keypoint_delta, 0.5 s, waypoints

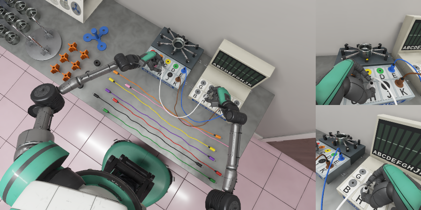R 245 977 263, -45 88 15, 33 0 94, 9, tips 15 30 125, 16 64 126, 6 44 71, -10 41 63, -22 40 57. L 14 978 413, 59 76 -28, -43 0 -90, 8, tips 15 -30 124, 15 -64 125, 6 -43 73, -10 -41 63, -21 -39 57. Base. Camera 1877, 0 98 22, 100 0 0

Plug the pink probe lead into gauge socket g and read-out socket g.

R511389447586526468586527458t500500500i500500500m500500502r500499503l501499502 L487381470410552547411551546t500500499i500501500m500500502r500501503l500500502 B500500500
